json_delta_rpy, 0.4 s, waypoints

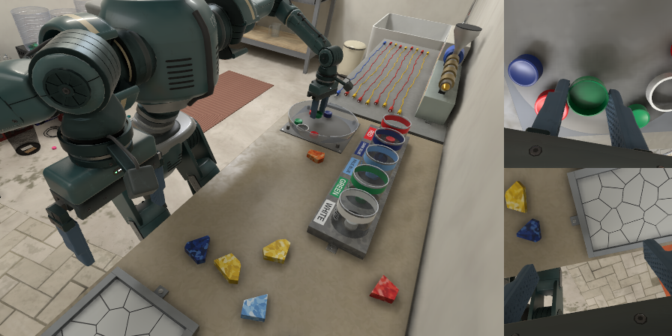R 305 -373 256, 0 0 -100, 1 -100 0, 110. L 285 470 41, 0 0 -100, -29 -96 0, 39. Base. Camera 571 -520 585, -37 68 -64, 85 53 7

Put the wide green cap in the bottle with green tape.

{"left": {"position": {"x": 25.1, "y": -33.1, "z": 50.4}, "rotation": {"roll": -0.3, "pitch": 0.3, "yaw": -2.0}, "grip": 0.32}, "base": {"forward": 0.1, "left": -0.2, "turn_left": 0.0}}
